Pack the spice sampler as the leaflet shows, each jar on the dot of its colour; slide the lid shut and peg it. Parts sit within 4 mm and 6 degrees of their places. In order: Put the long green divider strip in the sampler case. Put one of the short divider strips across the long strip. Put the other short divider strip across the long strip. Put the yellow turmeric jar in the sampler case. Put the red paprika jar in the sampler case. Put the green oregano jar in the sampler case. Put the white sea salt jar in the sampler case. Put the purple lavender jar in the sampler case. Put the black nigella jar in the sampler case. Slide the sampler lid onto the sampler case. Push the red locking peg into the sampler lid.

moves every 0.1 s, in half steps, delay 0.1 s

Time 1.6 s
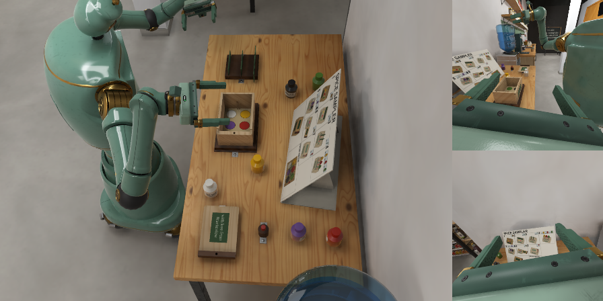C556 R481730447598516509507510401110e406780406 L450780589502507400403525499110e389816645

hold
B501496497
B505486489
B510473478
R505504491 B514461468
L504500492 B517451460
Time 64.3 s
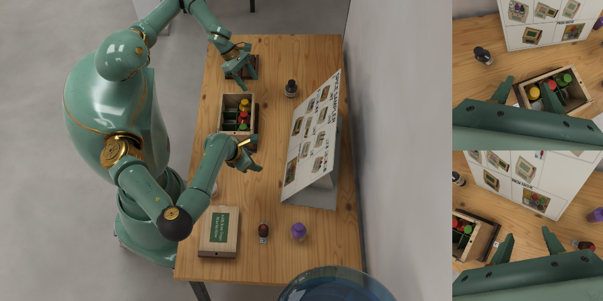C556 R499811450549584525547500412058e446754370 L499812540549579464441499419058e433769619

L530496614504482505500
L530498614504482505500e458490518
L530498614504482505500
L531496611503484503500
L529494603504486502500
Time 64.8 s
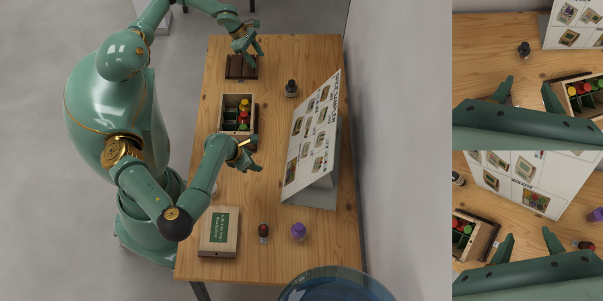C556 R499811450548584525547500412058e446755370 L507811570550582474455499411058e420768625

L521496581504488502500
L513498554503490503500
L507500528
hold
L500498500
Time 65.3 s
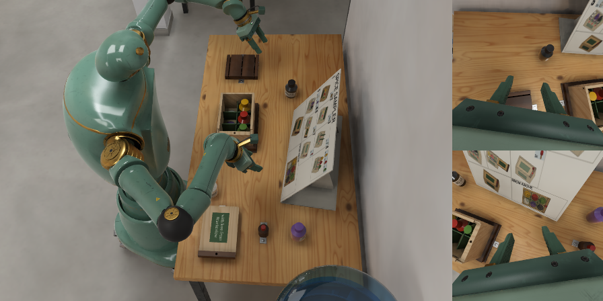C556 R499811450548584525547500412058e446755370 L511811586550584479462499408058e417768626

hold
B499500499
B493504492
B482511480
B472517469
B467519463
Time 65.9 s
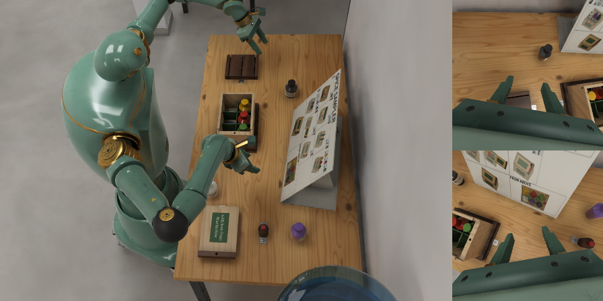C556 R497812449549584525545500411058e439755370 L511811584550584478460500408058e417768627

L496498501 B469519465
B477514473
B488507486
hold
hold
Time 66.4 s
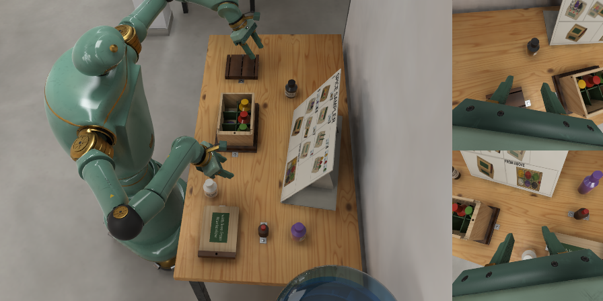C556 R476811445552584519535499406058e413755371 L506810578547584473450500413058e418768629

hold
hold
hold
hold
R493502498500494500500
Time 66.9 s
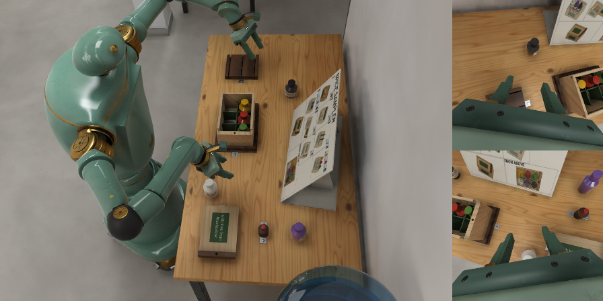C556 R476811445551584519535500406058e413755372 L506810578547584473450500413058e418768629

R486506498500486500500
R479510496498476501500
R474512493500470503500
R471514493500466503500
R468516492498464501500
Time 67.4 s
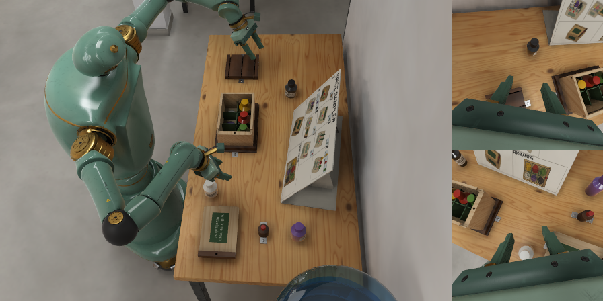C556 R472813444547584526549499413058e408757369 L506811577547584473450500413058e418768629

R468518492498464501500
R468518492500464503500
R469518494500464503500
R469518494500464503500
R469520494498464501500
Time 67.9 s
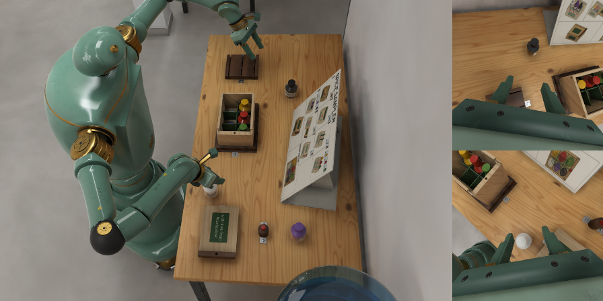C556 R465817442537585537572499431058e400761364 L506811577547584473450500413058e418768629

R471522495498466501500
R474524500498466504500
R480524501498468504500e506500501
R488520502498476501500e511496504
R494514502500484500500
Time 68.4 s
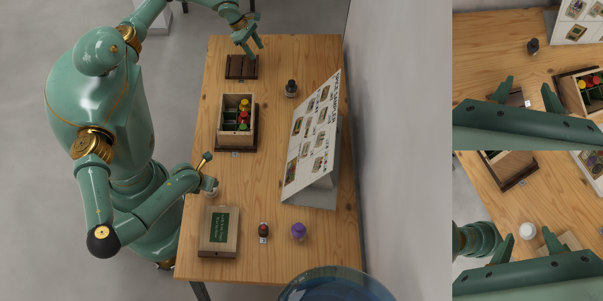C556 R458824441520586546591500460058e398763364 L506811577547584473450500413058e418768629

R497506503500492500500
hold
hold
hold
R501518504
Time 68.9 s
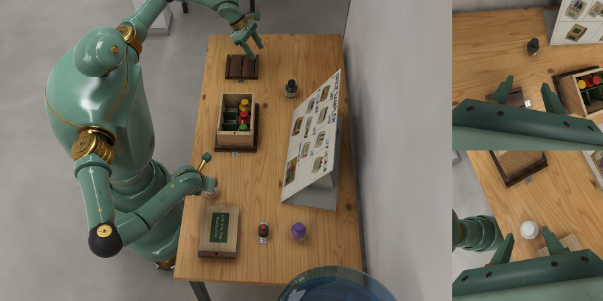C556 R457826442517587547594500467058e399763364 L506810577547584473450500413058e418768629

R503534510
R504540512
R504536512500500500460
R502524506500500500460
R501510502500500500460
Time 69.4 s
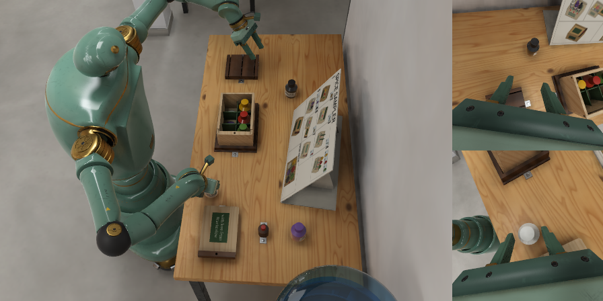C556 R458834444516587547594500467040e403765365 L506811577547584473450500413058e418768629

R499502498499500498471
hold
hold
hold
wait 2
R500474500
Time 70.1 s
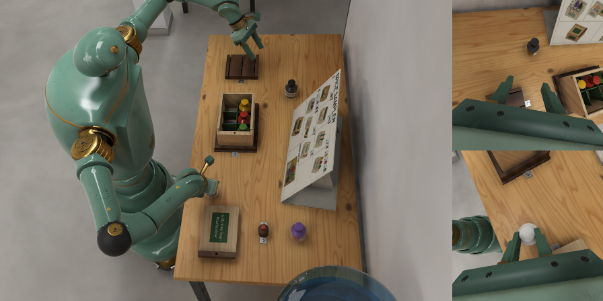C556 R458835444517586547594500467029e404765366 L506811577547584473450500413058e418768629

R500442500500498500500
R501412507500488500500
R501398517500476500500
R510400541500470500500e539452525
R517414566500470500500e561444538
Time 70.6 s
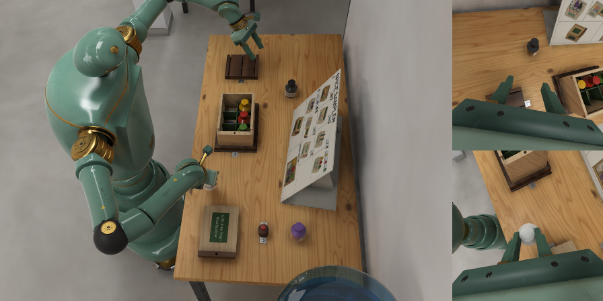C556 R458819446513587548597500475029e403760366 L506810577547584473450500413058e418768629

R523442589500470500500
R526468602500470500500
R531486609502470499500
R529496610502470499500
R529500610502470499500
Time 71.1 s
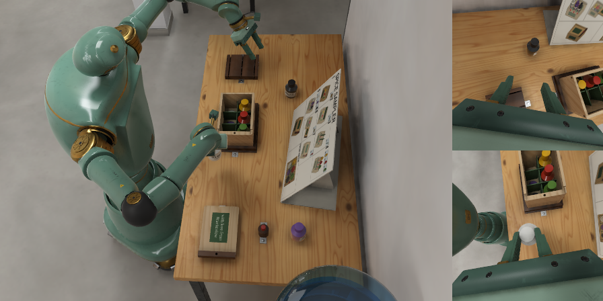C556 R464805469499587549600500502029e425750381 L506811577547584473450500413058e418768629

R529500610502470499500
R532500610502470499500e569500611
R532500610502470499500
R531500611502470499500
R529502610502470499500
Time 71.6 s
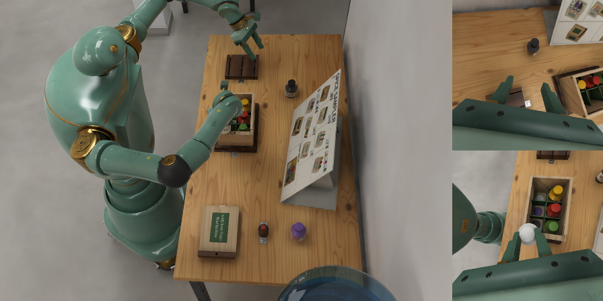C556 R471806495486587547596501527029e445750409 L506810577547584473450500413058e418768629

R530502604500472497500
R529500597500474497500
R523500576502480499500
R516500554502486499500
R509498527
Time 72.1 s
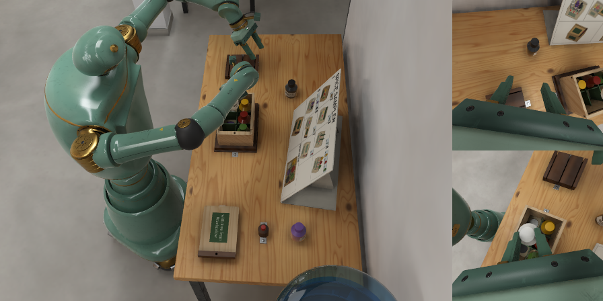C556 R479806524473587542585501553029e451754442 L506811578547584473450500413058e418768629

hold
hold
R500500497500498500500
hold
R500498500500500500500
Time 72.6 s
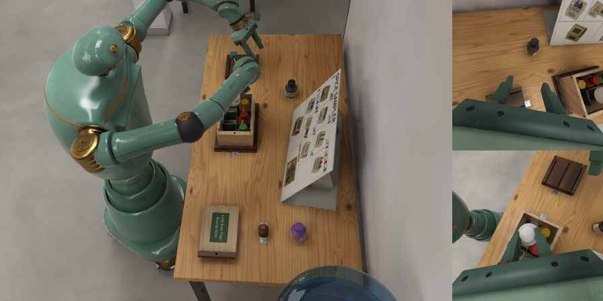C556 R480806527472587542583500555029e451755447 L506811577547584473450500413058e418768629

R497500500
R491510508
R485524520
R480536529
R478542530
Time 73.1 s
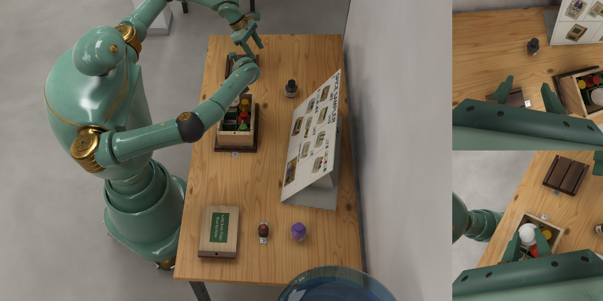C556 R479809529472587542583500555029e451757448 L506811577547584473450500413058e418768629

R484548518
R494554505
R499560498
R499562498500498500500
R497558500
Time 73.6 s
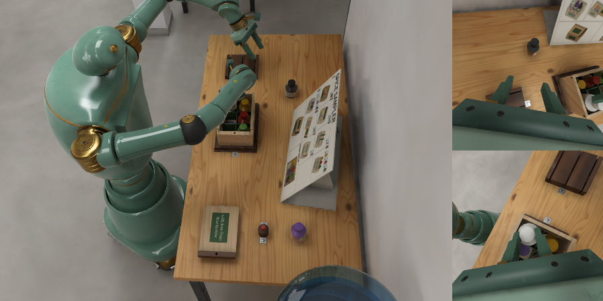C556 R476823534472587542583500555029e451765451 L506811577547584473450500413058e418768629

R498548501
R499528498
hold
hold
hold
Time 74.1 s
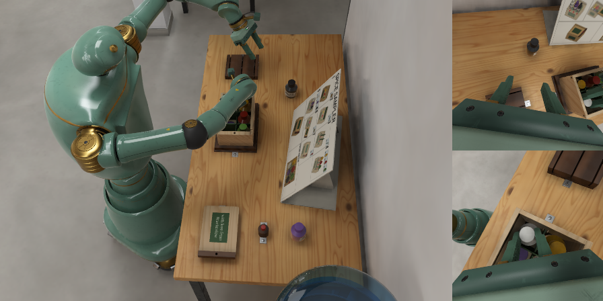C556 R476832534472586542583500556029e451771451 L506810577547584473450500413058e418768629

R499506498497500500510
R499506498497500500505
hold
hold
R500490500
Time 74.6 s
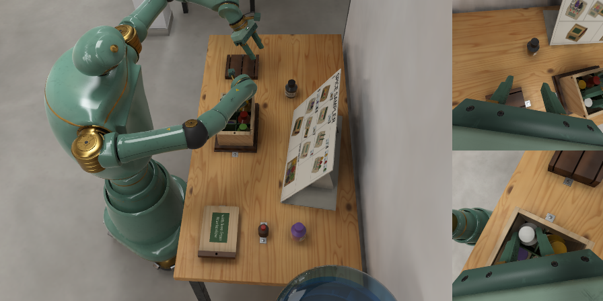C556 R476833534471587541583501556034e451771452 L506811577547584473450500413058e418768629

R500474500502500499500
R500452500
R499432498
R502424490500510500524
R510428474503526500500
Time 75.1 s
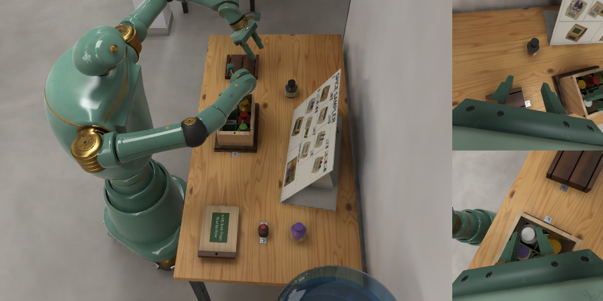C556 R476824533472587542583500556034e451766451 L506811577547584473450500413058e418768629

R521448452503536500500
R529474431503538500500e499468416
R533496420502540499500e495480411
R533504417502540499500
R533504417500540500500
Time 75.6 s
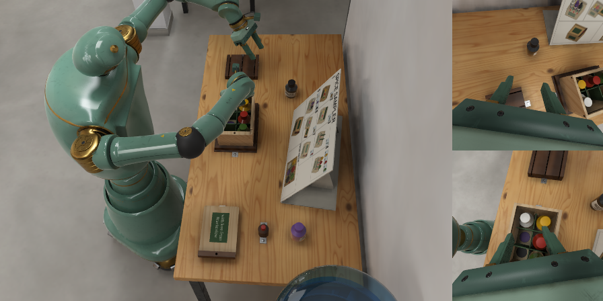C556 R482813520487586549596499529058e451757431 L506811577547584473450500413058e418768629

R535504416500538500500
R536504417502538499500
R535506416502540499500
R535504416502540499500
R535504416500540500500
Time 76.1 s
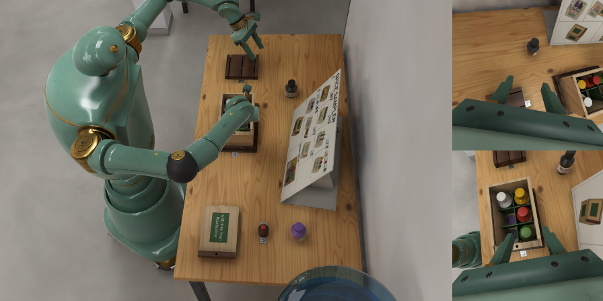C556 R491815500504585552600498496058e446755411 L506811578547584473450500413058e418768629

R535504416500538500500
R533506414500538500500
R533504414502540499500
R533504414502540499500
R533504414502540499500e474492464
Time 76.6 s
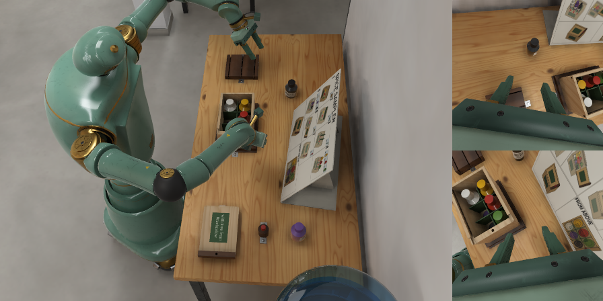C556 R501816475524585547590498457058e439754397 L506811577547584473450500413058e418768629

R532506412500540500500e476490470
R535504413499540498500
R534504411499540498500
R534502411502540499500
R534504411502540499500
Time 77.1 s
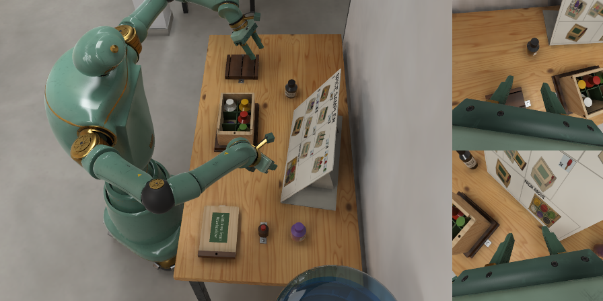C556 R510818452540584536569498428058e433753389 L506811577547584473450500413058e418768629

R534504411499540498500
R532504412499538498500
R531504411502540499500
R531504411502540499500e492498493
R531504411499540498500
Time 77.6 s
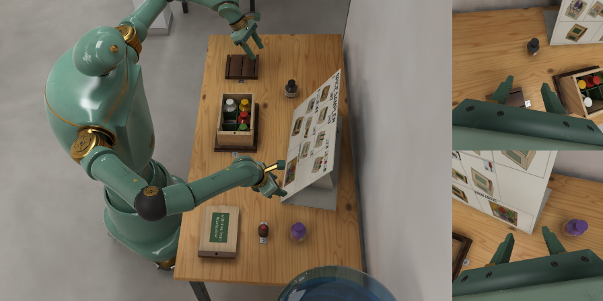C556 R519819429551584521539499408058e429754384 L506811578547584473450500413058e418768629

R531504411499540498500
R531510414500540500500
R533514420502538499500
R530518435500532497500
R523522458499524498500
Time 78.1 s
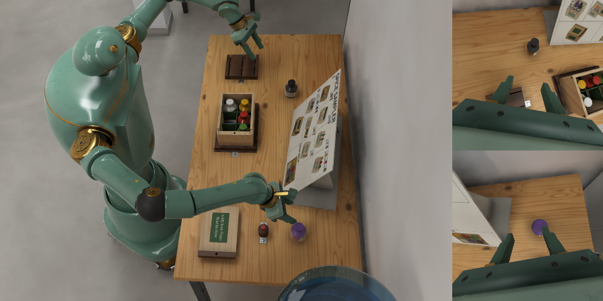C556 R528822406555583502504500400058e430756385 L506811577547584473450500413058e418768629

R513518482499514498500
R506508495
hold
hold
hold
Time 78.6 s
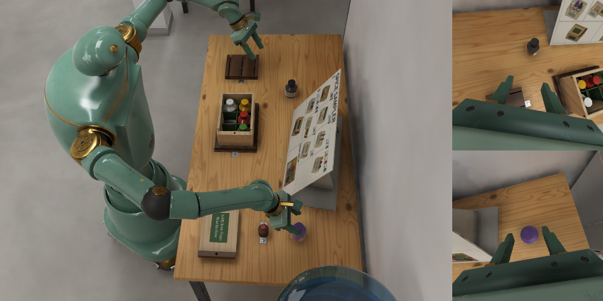C556 R531825400556583496492500400058e433759387 L506811577547584473450500413058e418768629

hold
R498498501
hold
R498498501
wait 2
R503518500
R508536501
R510542500
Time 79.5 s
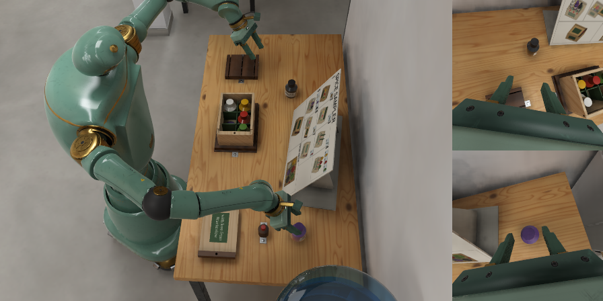C556 R532828400556583496492500400058e433759387 L506810577547584473450500413058e418768629

R508536501498500501460
R506522501500500500460
R500510500500500500460
R498502501500500500471
hold
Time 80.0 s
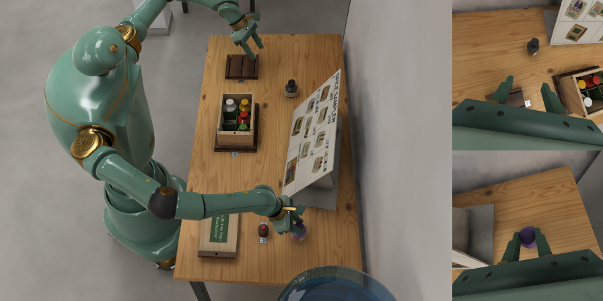C556 R534834400556583496492500400029e436764390 L506811577547584473450500413058e418768629

hold
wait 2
R500474500
R500442500
R498408501
R494392505500502500500e485438497
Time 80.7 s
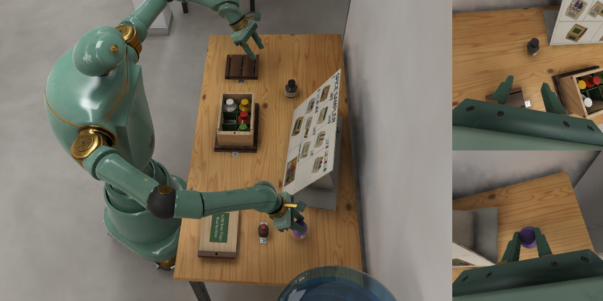C556 R534827400555583496492500400029e435761389 L506811577547584473450500413058e418768629

R485390517
R475406536
R461442563
R448480588
R444498602
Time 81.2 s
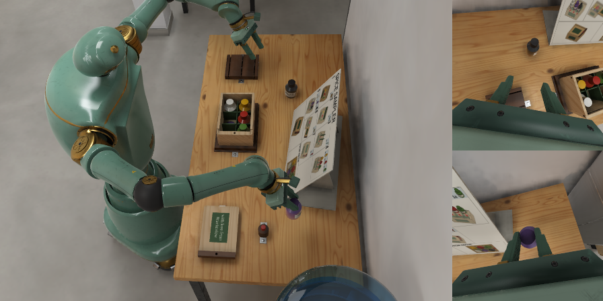C556 R527805410556583495492500400029e430747388 L506810577547584473450500413058e418768629

R446500605
R449500605
R449500605
R449500605e517472540
R450498607500498500500e520472548
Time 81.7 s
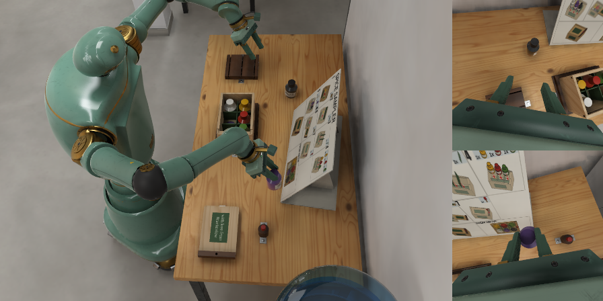C556 R514805438556583495492500400029e431740393 L506811577547584473450500413058e418768629

R450498607e524476555
R452500606e524478558
R452500606
R452498606
R450498604
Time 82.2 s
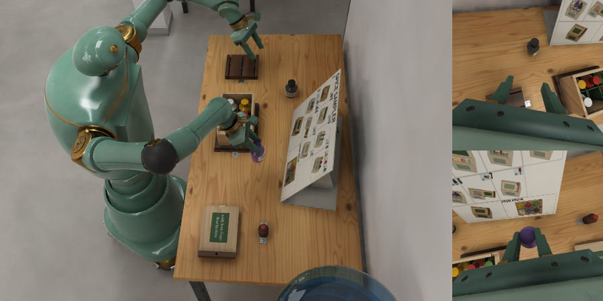C556 R502806463555583495492499400029e437733407 L506811577547584473450500413058e418768629

R450498604
R452500606
R452500606e512490591
R452498606502500499500e505490596
R453498605
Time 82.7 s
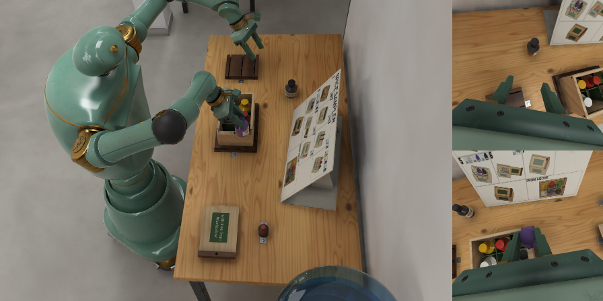C556 R488806494555583495492499400029e442730429 L506811577547584473450500413058e418768629

R452498600
R456500595500498500500
R465498574
R476498550
R487498526
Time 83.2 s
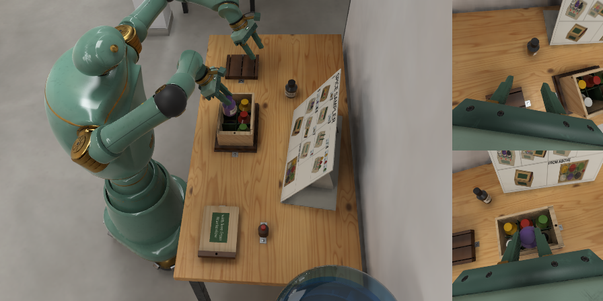C556 R477806517555583495492499400029e441731452 L506811578547584473450500413058e418768629

hold
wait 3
R499498498
hold
hold
R497504497
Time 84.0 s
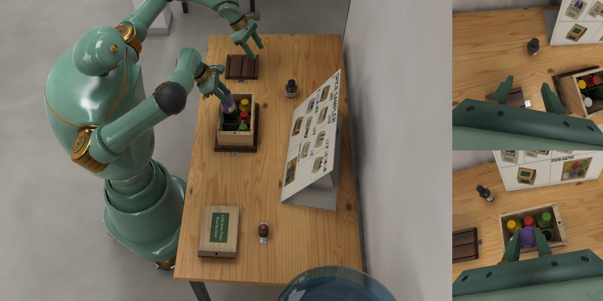C556 R476806519555583496493500400029e441731455 L506811578547584473450500413058e418768629

R497514497502500499500
R497536497
R499554498
R497564500
R497564500
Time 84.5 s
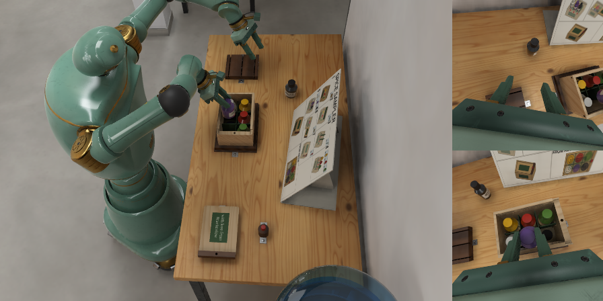C556 R476815518556583496492500400029e442735456 L506811578547584473450500413058e418768629

R497560500
R499556498
R499550498
R498540501
R498520501
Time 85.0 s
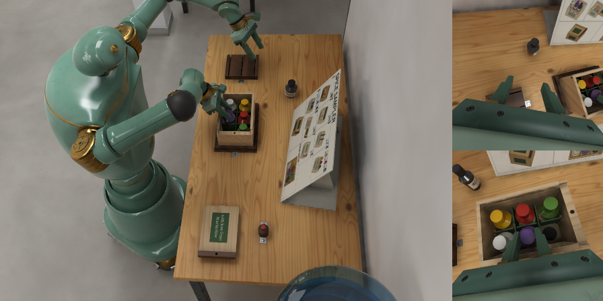C556 R476829518555583496492500400029e446745459 L506811578547584473450500413058e418768629

hold
R499502498
hold
R499502498498500501510
R499502498498500501505
hold
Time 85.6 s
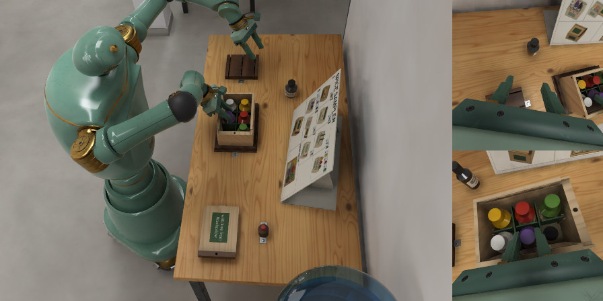C556 R476832519556583497492501400029e446746460 L506811577547584473450500413058e418768629

hold
R497496500 L500498497
R498482501 L516504487500494500500
R500466500 L534512475500486500500
R500446497502500499500 L554520462502478499500
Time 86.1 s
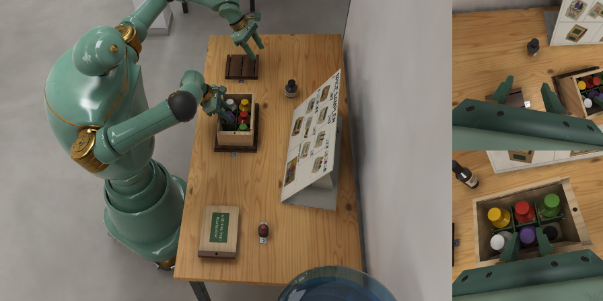C556 R475831519555583496493500400034e446746460 L507811577547584473452499412058e419768629

R501430494502502499524 L569526449500472497500
R503424475500500500500 L579528442500470497500
R504432451 L580530440500468497500
R505458424500498500500 L578534444500468497500
R507484404500496500500e494472410 L571536451500470497500
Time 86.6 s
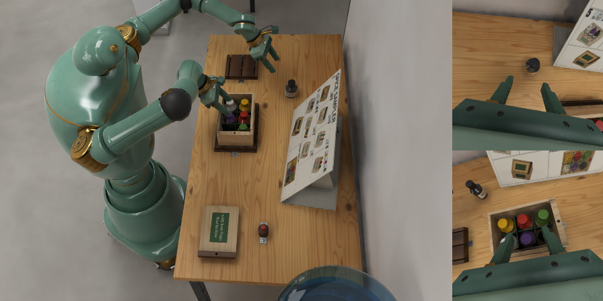C556 R476814513556583497493501400058e443735451 L525818564553584485474500403058e438770615

R507496397498496501500 L552534466500476497500
R507498397 L532528482500484497500
R507498397500498503500 L513516494500492497500
R507500397 L504506499
R507500397498498501500
